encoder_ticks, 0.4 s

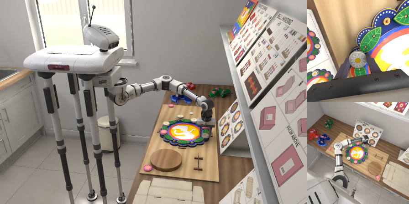R joints -45 94 100 85 -95 -80 47, 816 27 46, 1 -1 -100, -100 -5 -1, 48. Torso joints 646. Base. Camera 774 -1497 1005, -18 89 -43, 98 19 -2
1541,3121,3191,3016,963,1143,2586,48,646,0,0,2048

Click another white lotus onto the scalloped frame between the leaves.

1543,3117,3196,3013,965,1143,2587,39,646,0,0,2048
